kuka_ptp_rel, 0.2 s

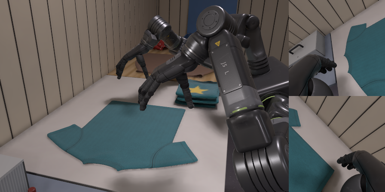R joints 127 30 -70 98 -108 101 -117, 594 -99 136, 0 0 -100, 100 0 0, 96, tips 15 -12 123, 21 106 124, 4 106 125, -13 107 122, -28 104 102. L joints 128 65 -47 114 92 -116 47, 447 315 202, 0 -1 -100, -100 0 0, 96, tips 15 12 123, 21 -106 124, 4 -106 125, -13 -107 122, -28 -104 102. Torso joints 69. Base. Camera 437 944 479, 10 -92 -38, -99 -10 -1

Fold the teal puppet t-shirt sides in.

; hold
